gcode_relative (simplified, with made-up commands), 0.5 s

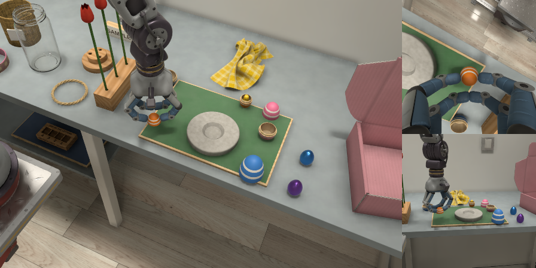R 634 -218 63, 0 0 -100, -50 87 0, 27, tips 18 -20 131, 18 22 131, -18 6 131, -18 -6 131. Base. Camera 96 -550 767, 59 23 -78, 41 -91 4

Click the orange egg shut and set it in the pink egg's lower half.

G91 G1 X79.6 Y-68.1 Z16.3 A0.2 B0.2 C0.5 S11.5
